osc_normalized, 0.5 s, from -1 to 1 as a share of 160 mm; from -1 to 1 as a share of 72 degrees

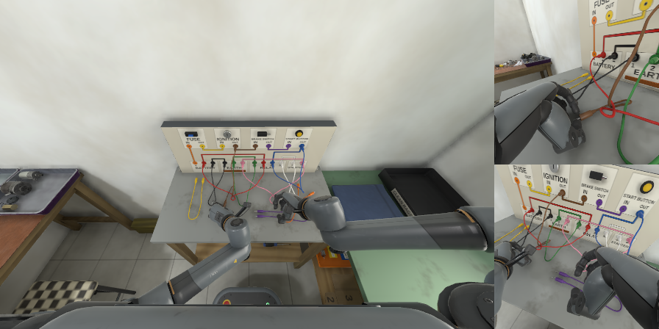R 395 -111 121, -12 41 -91, 99 -1 -14, 11, tips 17 27 108, 26 65 109, 6 44 75, -13 40 66. L 473 110 2, 55 -5 -84, -32 -94 -15, 3, tips 19 -33 107, 25 -61 109, 6 -44 75, -13 -40 66. Base. Head 0 49. Camera 125 -1 700, 66 0 -75, 0 -100 0

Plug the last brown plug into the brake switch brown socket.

[0.000, 0.000, 0.000, 0.000, 0.000, 0.000, 0.77, 0.000, 0.000, 0.000, 0.000, 0.000, 0.000, 0.000, 0.000, 0.000, 0.000, 0.000, 0.000, -0.008, -0.013, 0.009, -0.174, 0.034, -0.003, 0.87, -0.009, 0.010, -0.001, 0.000, 0.000, 0.000, 0.000, 0.000, 0.000, 0.000, 0.000, 0.000, 0.000, 0.000, 0.000, 0.000, 0.000]
